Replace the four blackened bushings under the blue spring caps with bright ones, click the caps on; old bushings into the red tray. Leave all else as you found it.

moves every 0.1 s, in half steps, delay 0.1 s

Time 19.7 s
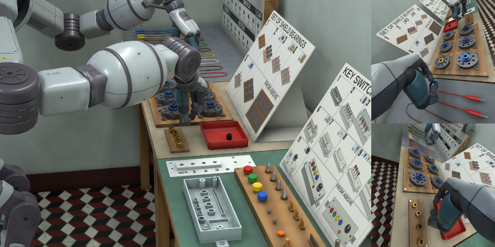C523 R501666641501600500539500592007t524539634i526578636m509554592e409610540 L499659764499600500429500571006t524462634i527426636m508445583e390651824

R462502507501482502500
R480502504
R493502503500496503500
hold
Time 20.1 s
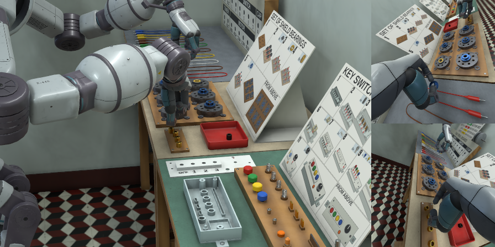C523 R492666642501600501528499596007t524539634i526578636m509554592e405614540 L499659764499600500429500571006t524462634i527426636m508445583e390651824

hold
R489514506
R480526511
R485532510
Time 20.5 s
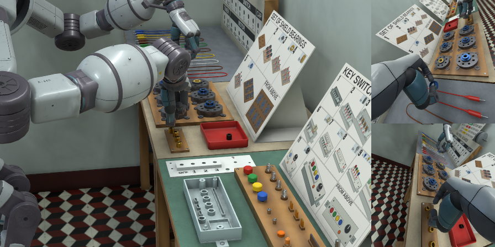C523 R491667643500600501528500596007t524539634i526578636m509554592e405613540 L499659764499600500429500571006t524462634i527426636m508445583e390651824

R494530505
R498520501
hold
hold
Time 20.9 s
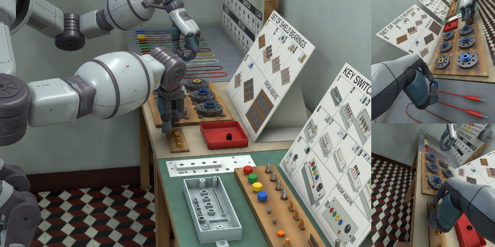C523 R489673644500600500528500596007t524539634i526578636m509554592e405615540 L499659764499600500429500571006t524462634i527426636m508445583e390651824

Rt500502500i500498500
Rt501505500i501494500
hold
Rt500504500i501494500
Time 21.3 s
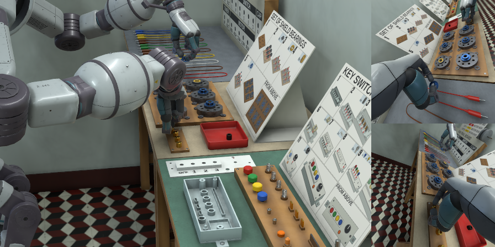C523 R489673644500600501528500596002t524542633i527575636m509554592e404615540 L499659764499600500429500571006t524462634i527426636m508445583e390651824

Rt500503500i501494500
Rt500499499i500498499
Rt500502498i500497498m500500499
Rt501505496i501496496m500499496
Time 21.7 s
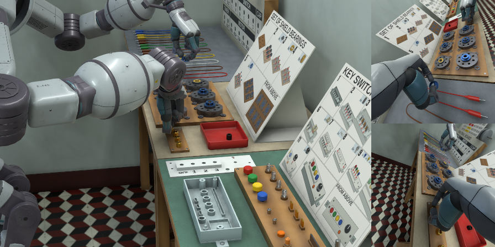C523 R489673644500600501528500596000t524542634i527571636m509554592e404615540 L499659764499600500429500571006t524462634i527426636m508445583e390651824

Rt501506497i501495497
Rt501507497i501494497m500500496
Rm500500496
Rm500500496
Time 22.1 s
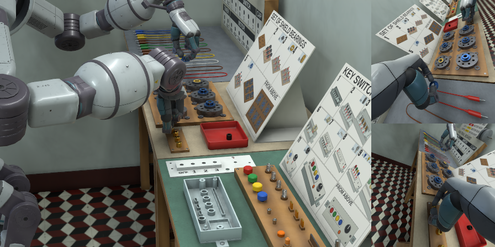C523 R489673644500600501528500596000t524542633i527571635m509554587e404615540 L499659764499600500429500571006t524462634i527426636m508445583e390651824

Rm500500496
hold
R500498500m500500496
R500494500
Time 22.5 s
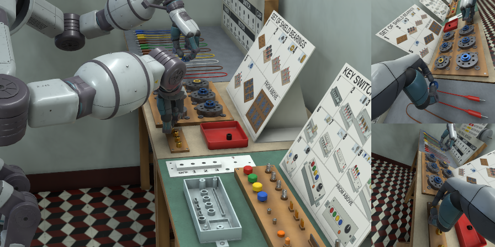C523 R489673644500600501528500596000t524542633i527571635m509554583e404615540 L499659764499600500429500571006t524462634i527426636m508445583e390651824

R500488500
R500482500m500501498
R501472502
R502460509
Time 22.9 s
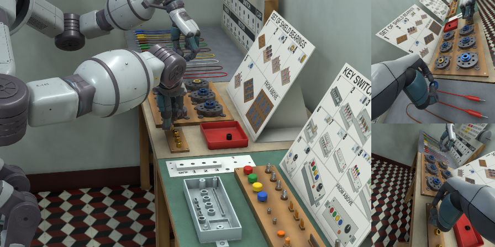C523 R489670644500600501528499596000t524542633i527571635m509554580e404615540 L499659764499600500429500571006t524462634i527426636m508445583e390651824

R507450531498504501500t502507497m500501499
R513448554498508501500
R515464557499508498500
R512486550502506499500
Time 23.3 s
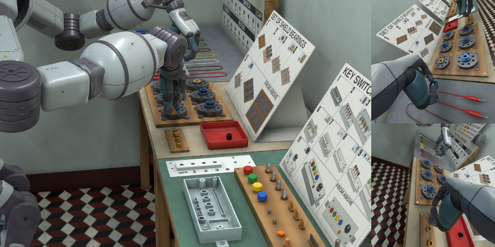C523 R491660652499600500531500595001t524542633i527571635m509556579e412607540 L499659764499600500429500571006t524462634i527426636m508445583e390651824

R508498545503504500500
R508498542502504499500
R510498541500504500500
R512500547500504500500e573364536
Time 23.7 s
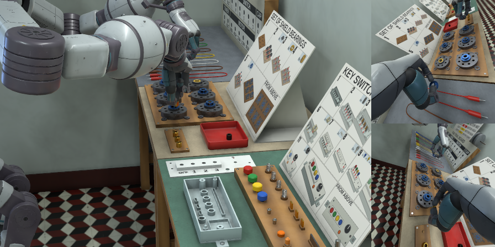C523 R493659661500600500535500594001t524542633i527571635m509556579e424589542 L499659763499600500429499571006t524462634i527426636m508445583e390651824

R513502554502506499500e572380547
R512506560503506500500
R513502564502506499500
R519502577502508499500
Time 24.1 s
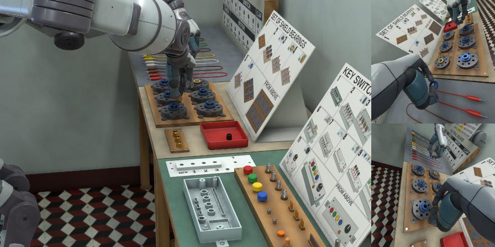C523 R496659672499600499538501592001t524542633i527571635m509556579e440562552 L499659764499600500429499571006t524462634i527426636m508445583e389650824

R520502595502508499500
R522502606502510499500
R524500609502510499500 L501500502499500498500
R525500611502510499500
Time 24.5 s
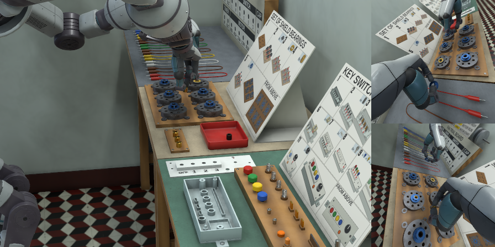C523 R500659693500600499545501590001t524542633i527571635m509556579e458548572 L499659764499600500429500571006t524462634i527426636m508445583e389650824

R524500609502510499500
R526502608502510499500
R527502607502512499500
R522506598502512499500
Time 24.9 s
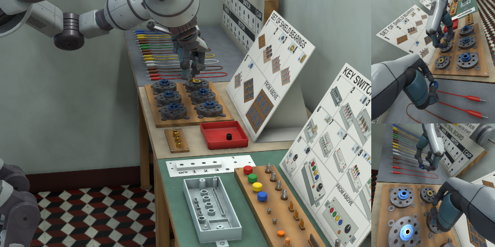C523 R505659716499600499551501586001t524542633i527571635m509556579e473545594 L499659764500600500429500571006t524462634i527426636m508445583e389650824

R520510582503510497500
R515518557503510497500
R511524532502510499500
R506518511
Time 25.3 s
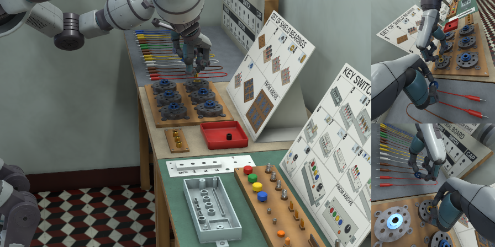C523 R509663732499600500558501581001t524542633i527571635m509556579e482550612 L499659764500600500429500571006t524462634i527426636m508445583e389650824

hold
hold
hold
R500506500
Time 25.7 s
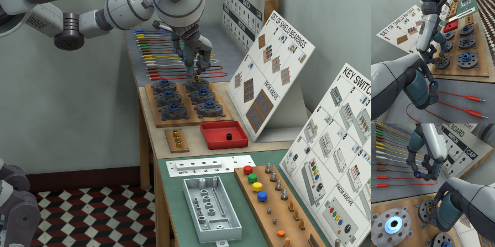C523 R509664732500600500559500581001t524542633i527571635m509556579e482551612 L499659764500600500429500571006t524462634i527426636m508445583e389650824

R501510502
R500512500
R500510500502502499500
R500510500
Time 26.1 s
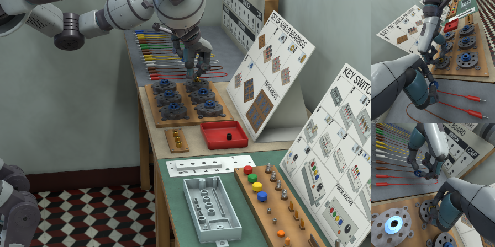C523 R509666732500600500559500581001t524542633i527571635m509556579e483553612 L499659764500600500429500571006t524462634i527426636m508445583e389650824

R500510500499500498500t501506497i500495498
R500508500t500502499i500498499
Rt500499500i500501500
hold
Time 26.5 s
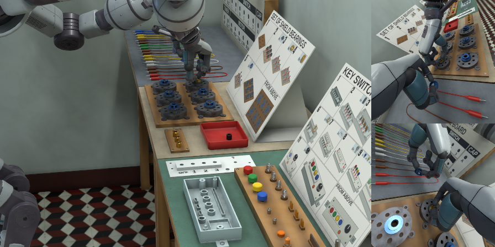C523 R509667732500600500559500581001t524542633i527571635m509556579e483554612 L499659764500600500429500571006t524462634i527426636m508445583e389650824

Rt500499500i500502500
Rt500498500
Rt500496500i500503500
Ri499505500m500499505
Rt500498500m500500507
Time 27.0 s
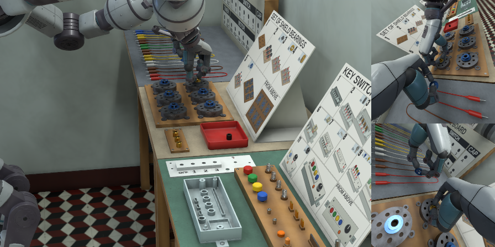C523 R509668732500600500559500581004t524540633i527574635m509556579e483554612 L499659764500600500429500571006t524462634i527426636m508445583e389650824

Rm500501509
Rm500500508
Rt500501500m500499506
Rm500499504
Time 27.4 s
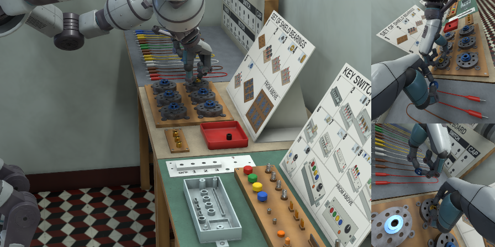C523 R509667732500600500559500581008t524538633i526578636m509555588e483554612 L499659764500600500429500571006t524462634i527426636m508445583e389650824

hold
Rm500500502
R500496500m500500501
R500482500
R495464497
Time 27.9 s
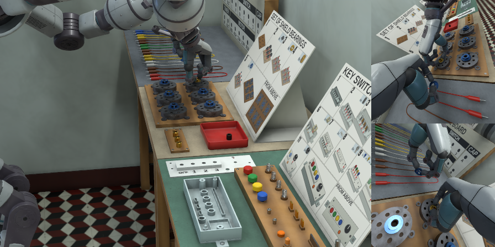C523 R509667732500600500559500581007t524539633i526578636m509554593e483554612 L499659764500600500429500571006t524462634i527426636m508445583e389650824

R479450484
R462446469t500498500i500502500 L500500497
R441460453498494501500t500494500i499505500 L503500482
R427480441497488503500t500491502i499508500 L509500464
